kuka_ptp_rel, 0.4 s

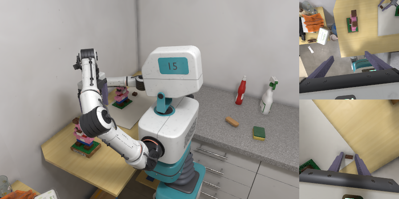R joints 93 15 -94 44 -86 90 -103, 627 -174 21, 0 -1 -100, 74 67 0, 47. L joints 161 30 -118 87 148 -109 51, 331 173 379, 0 0 -100, 0 -100 0, 128. Torso joints 342. Base. Camera -286 838 1004, 39 -74 -55, -89 -46 0

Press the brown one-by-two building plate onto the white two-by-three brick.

R: PTP_REL {A1 -0.01, A2 -0.07, A3 0.00, A4 -0.10, A5 -0.01, A6 -0.01, A7 -0.03}
R: GRIP(21.0)
